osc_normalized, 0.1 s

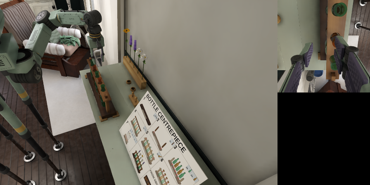R 609 27 230, -1 -1 -100, -100 -1 1, 40. Base. Camera 461 -826 781, 33 63 -70, 91 -41 6

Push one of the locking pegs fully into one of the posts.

[0.079, -0.061, -0.013, 0.000, 0.000, 0.000, 0.41, 0.000, 0.000, 0.000]
